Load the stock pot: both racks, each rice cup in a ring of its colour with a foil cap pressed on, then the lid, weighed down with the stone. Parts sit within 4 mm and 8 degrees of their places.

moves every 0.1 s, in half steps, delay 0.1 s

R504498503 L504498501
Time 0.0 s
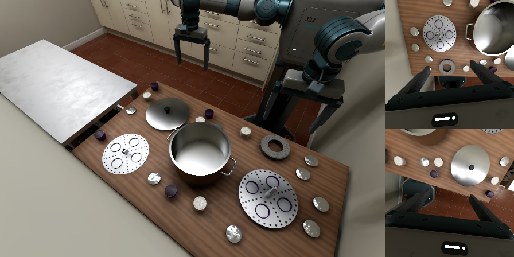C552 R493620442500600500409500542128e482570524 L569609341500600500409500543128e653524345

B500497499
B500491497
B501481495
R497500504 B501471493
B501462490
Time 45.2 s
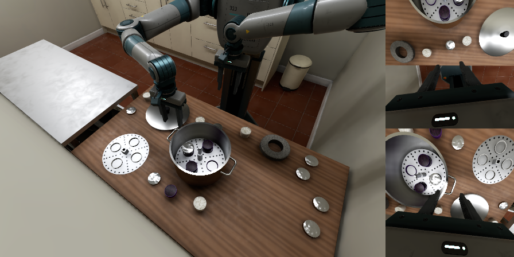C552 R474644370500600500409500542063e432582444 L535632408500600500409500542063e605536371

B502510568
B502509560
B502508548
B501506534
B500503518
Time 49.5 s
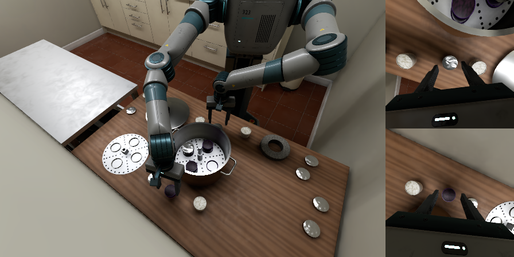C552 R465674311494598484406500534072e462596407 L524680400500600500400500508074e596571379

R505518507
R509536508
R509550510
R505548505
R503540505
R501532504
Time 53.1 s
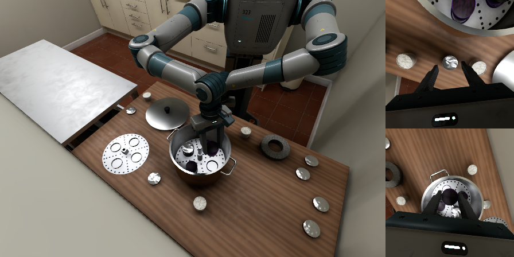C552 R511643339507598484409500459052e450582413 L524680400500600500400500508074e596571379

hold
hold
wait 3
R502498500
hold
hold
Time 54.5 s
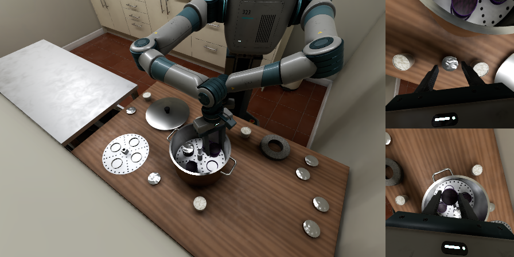C552 R513650340508598484410501457052e450586413 L524684400500600500400500508074e595574379

R502598502 L502532502
R502588502 L502518502
R504576503
R504564503
R502554502
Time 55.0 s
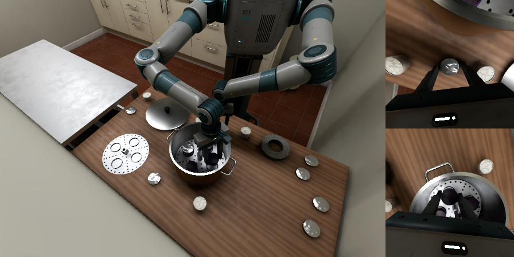C552 R513670340508598484410501457052e451597414 L524691400500600500400500508074e594580379

R502542502
R502530502
R502516502
hold
hold
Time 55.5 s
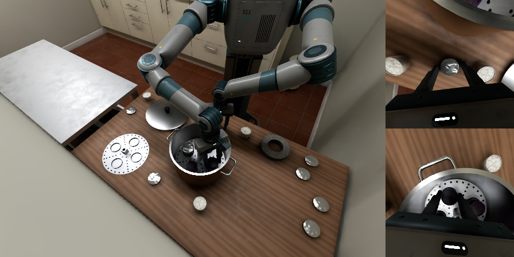C552 R513679340508598484410501457052e452601414 L524691400500600500400500508074e594580379

R502498502500500502511 L502498502500500502481
hold
hold
R504498501500500500500
R502494502 L502494502
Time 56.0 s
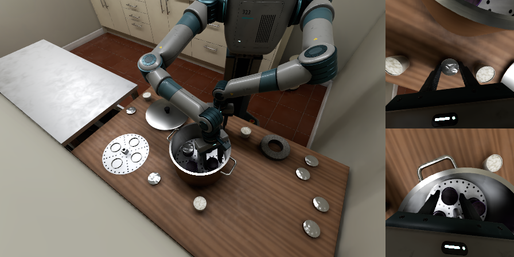C552 R513679340507598484410500457063e452601414 L524691400499600500400499508057e594580379

R500472502 L502472502
R494444501e498490500 L502444500e504460499
R484412497500502500500e488452498 L500410498
R470392497500506500500e479440503 L500388498
R447386491500514500500 L497374491
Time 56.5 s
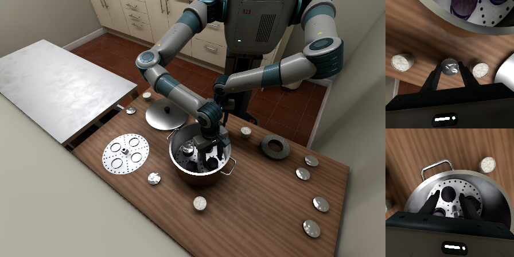C552 R511670339508598484409500458063e451599414 L524681400499600500400499508057e595574379

R427390488500520500511 L495368483
R407404485500526500500 L489370470
R392420480500530500500 L483374457
R382436480500532500500 L476390437e507450507
R374450477500534500500 L469406420
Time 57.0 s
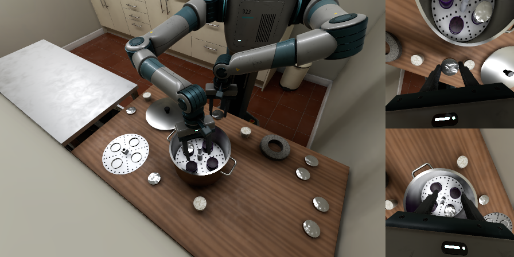C552 R494651336505598483404500473074e444586418 L522656394499600500400499508057e599558379

R370462476500536502500 L460434402
R368478478502536502500 L455458391
R368496478500536502500 L456482389
R370514478500536502500 L460498398498500500500
R380542480500536502500 L468516422e454538510
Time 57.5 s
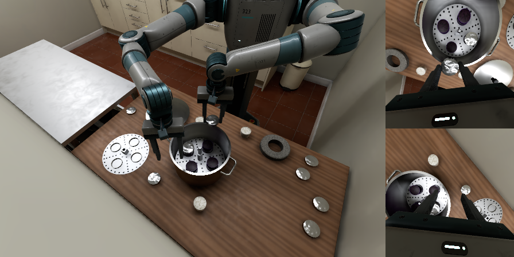C552 R467645332501598483400501497074e438582423 L512645373500600501400500508057e596556381

R393566482500536502500 L479526446
R415594488500534502500 L490524472
R437610491500532502500
R460614495498530502500 L500504498
R478610498498526502500
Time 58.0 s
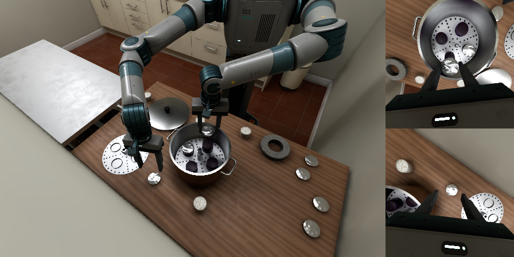C552 R448662328497599484402500522074e437588424 L508649364500600500400500508057e590562382

R490592500498520502500
R496572501500514502500
R500544502500508500500
hold
hold
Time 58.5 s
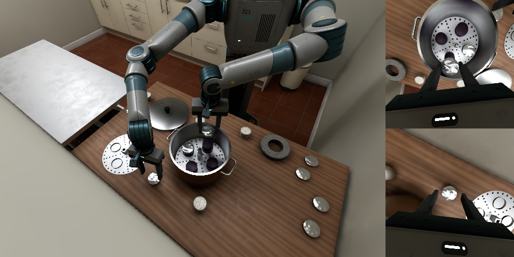C552 R445679328494599484406500533074e441597423 L508649364500600500400500508057e590562382

hold
hold
R502516502 L504522503
R502536502 L502550502
R504550503 L502578502
R504550503 L502590502e484558501
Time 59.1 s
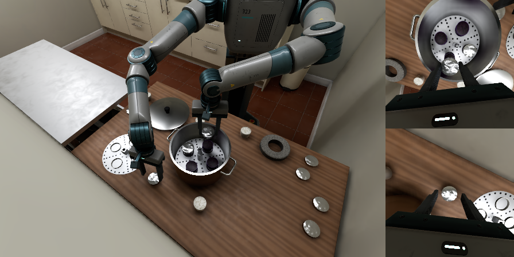C552 R445681328494599484406500533074e441599423 L508652364500600500400500508057e590564382

R502540502 L502590502
R501530504 L504582503
L503570505
R504506503 L503558505
L502544502
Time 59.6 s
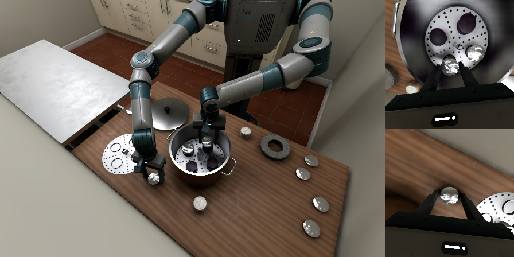C552 R445690328494599484406500533074e443603422 L508671364500600500400500508057e588575382

L502532502
L502518500
R502496502
hold
R502498500500500500481 L504504503500500500507
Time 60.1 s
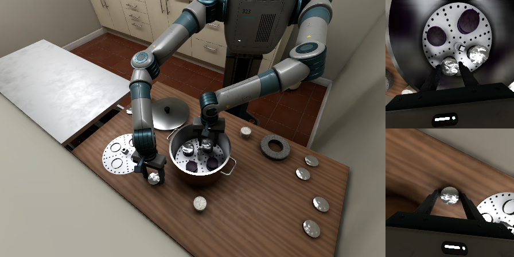C552 R445690328494599484406500533074e443604422 L508676364500600500400500508057e587579382

R502498500
L504504503
hold
L502494502
L502480500
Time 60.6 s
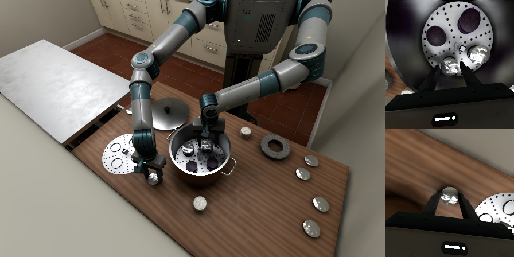C552 R445690328494599484406500533057e444604422 L508677364500600500400500508064e587580382

L502466500
L502466500
L504474503
hold
hold
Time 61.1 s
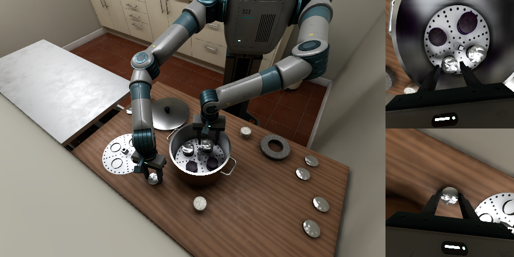C552 R445690328494599484406500533057e443604422 L508672364500600500400500508064e588577382

L502496502
L502498502500500500472
hold
L502498502
hold
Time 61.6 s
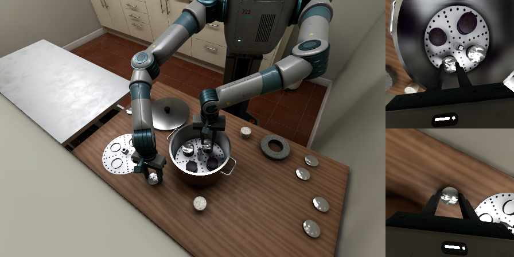C552 R445690328494599484406500533057e443604422 L508672364500600500400500508036e588577382

hold
L502502502
L502506502
L504514503e489508502
L504520501e491514505
L504524501
L502524502
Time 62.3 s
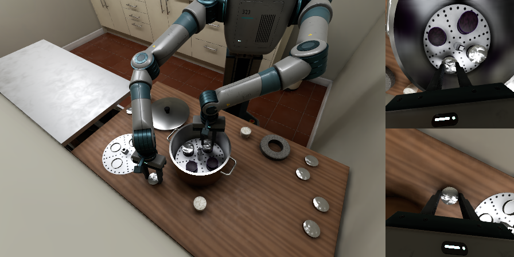C552 R445690328494599484406500533057e443604422 L508674364500600500400500508036e587577382

L504526503
hold
hold
hold
hold
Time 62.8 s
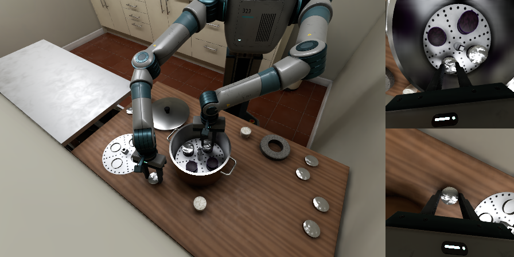C552 R445690328494599484406500533057e444604422 L508674364500600499400500508036e587578382

hold
R500498500
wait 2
R500472500 L504482501
R502442500 L506440499
R504404501 L515396494e526434492
R511376506 L528366490e536416490
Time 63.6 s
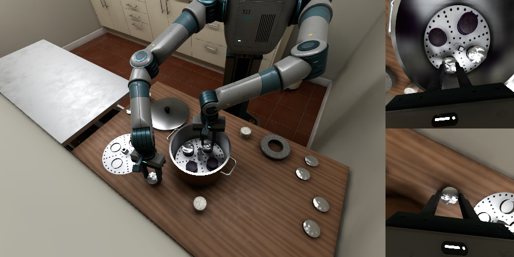C552 R445686328494599484406500533057e443602422 L508671364500600500400500508036e587577382

R519360509 L550366480498500502500e551416486
R531358509 L570382467498496502500e565424485
R545366510 L594412449496494499500
R563376513 L612442438496492499538
R586394518 L623476431496492499500
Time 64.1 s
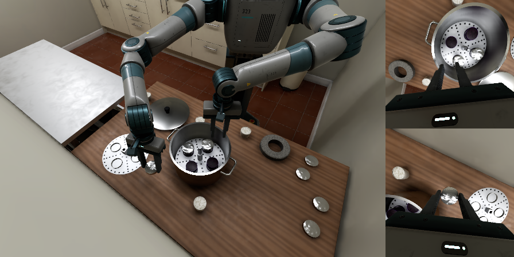C552 R450659329494598483406500533057e438589424 L520647357500600498400500506038e599560379

R606414524 L629500430496492499500
R623440527 L629520430496492499500e600510484
R631464528 L629530430494492499500e595514488
R629484528500500500500 L627536430494492499500e591518491
R619500526 L627538430494492499500e588526492
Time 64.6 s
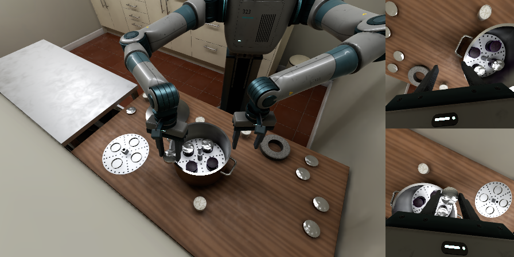C552 R472645333494598483406500533057e439582422 L546648342500600494400500500074e621558375

R596516522 L627540430494490499500e584528496
R568526515 L629540430494490499500e583528500
R537524510 L628540428492490499500e581528503
R519512505 L627538430492490499500e574528504
R506504503 L627538430492492499500e570532506
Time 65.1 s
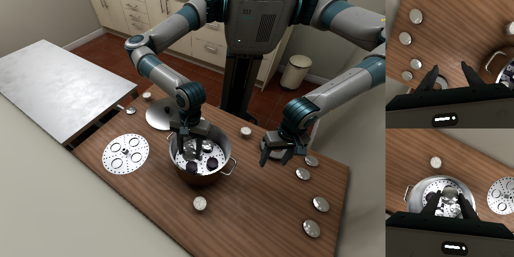C552 R488648336494598483406500533057e444584418 L571657327501600490400500494074e640562374

L627538432494492499500e564534507
L627540430494492499500e560540508
L625540430494490499500e551540509
L625544432494492499500e543542507
L625546434494492499500
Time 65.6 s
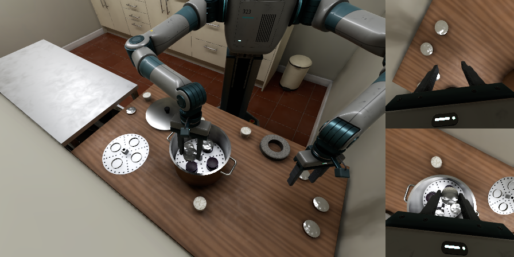C552 R489649336494598483406500533057e444584417 L594664313501599487401500488074e654568375

L618548437494492499500
L607550443494494499500
L583550455494494499500
L558546469
L531532485
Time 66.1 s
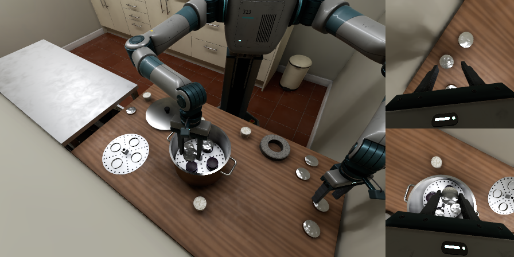C552 R489649336494598483406500533057e444585418 L618676299502599484401500483074e662577377

L515516494
hold
hold
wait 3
R499498504 L498496502
hold
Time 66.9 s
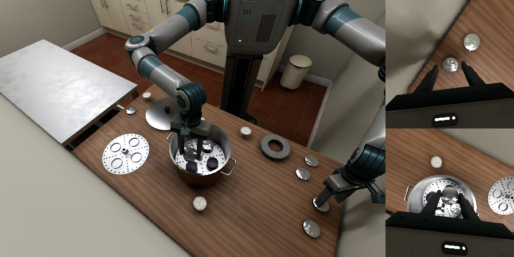C552 R489649336494598484406500533057e444585418 L621679298503598483402500482074e662581377

L497496504
hold
hold
hold
R501522504 L500518502e481512495
R501548504 L500538502
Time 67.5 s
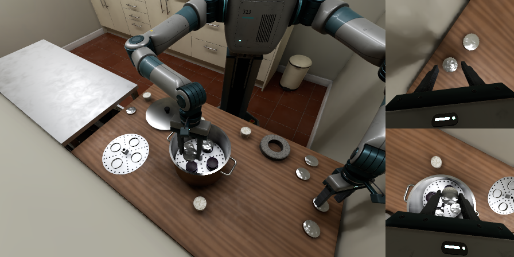C552 R489649336494598484406500533057e444585418 L620679298503598483402500482074e662581377

R501576504 L500552502
R502590502 L500550502
R502590502 L500542502
R502582502 L502530502
R502570502
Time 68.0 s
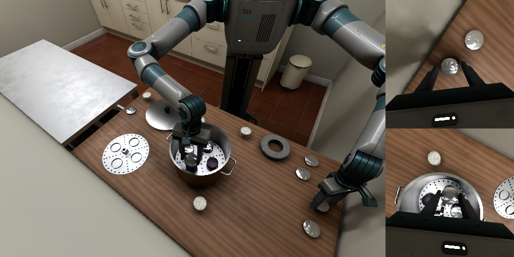C552 R489661336494598484406500533057e445592418 L620687298503599483402500483074e659586376

R500558502 L501508504
R502544502
R502532502
R502520502
hold
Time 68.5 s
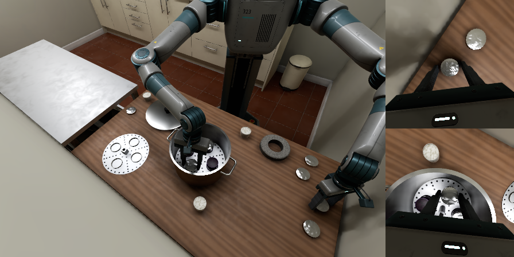C552 R489675336494598484406500533057e446598418 L620690298503598483402500482074e659588376

hold
R499498504500500500507 L500496502500500500481
hold
hold
hold
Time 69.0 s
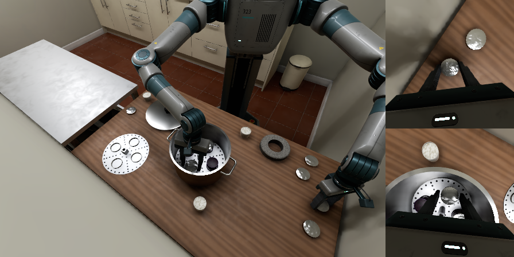C552 R489676336494598484406500533064e446598418 L620690298503598483402500482058e658588376

R500494500
R499480494
R496468487
R496466487
R497474493
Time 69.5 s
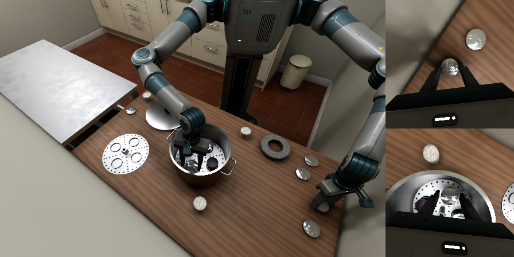C552 R488673335494598484406500533064e446597418 L620690298503598483402500482056e658588376

hold
hold
hold
R500498502500500500472
hold
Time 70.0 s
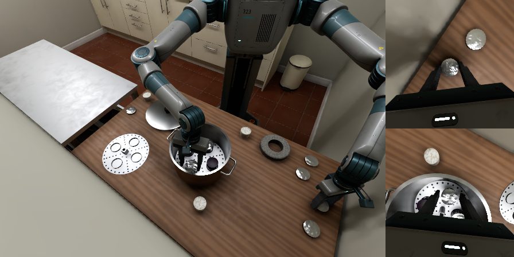C552 R488671334494598484406500533064e447596417 L620690298503598483402500482056e658588376

hold
hold
R502500502
R502504502
R500510502
R500518502
